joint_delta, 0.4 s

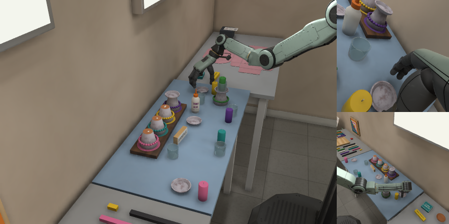R joints 31 42 52 36 -84 -75, 705 -231 873, 0 0 -100, 73 69 0, 90, tips 20 1 149, 31 111 150, 9 111 150, -13 48 80. Torso joints 681. Base. Camera 151 1353 1699, 38 -77 -52, -90 -44 -1

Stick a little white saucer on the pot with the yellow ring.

R500502476501516484499t500501500i500499500m500500500r500500499 B500500500
